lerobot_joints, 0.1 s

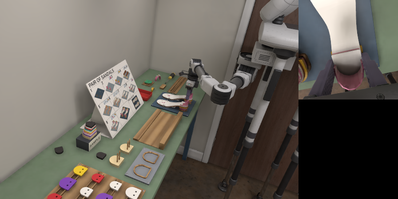R joints -79 86 89 142 -87 -93 -61, 540 47 56, 1 0 -100, -2 -100 -1, 45. Torso joints 601. Base. Camera 309 1489 761, 29 -83 -47, -92 -38 11
{"j1.pos": -79.4, "j2.pos": 86.1, "j3.pos": 89.4, "j4.pos": 141.6, "j5.pos": -87.4, "j6.pos": -93.4, "j7.pos": -60.9, "grip.pos": 41, "t1.pos": 601.1, "forward.pos": 0.0, "left.pos": 0.0, "turn_left.pos": 0.0}

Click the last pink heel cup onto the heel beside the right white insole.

{"j1.pos": -78.9, "j2.pos": 86.3, "j3.pos": 89.2, "j4.pos": 141.4, "j5.pos": -87.7, "j6.pos": -93.9, "j7.pos": -61.2, "grip.pos": 32, "t1.pos": 599.4, "forward.pos": 0.0, "left.pos": 0.2, "turn_left.pos": 0.0}
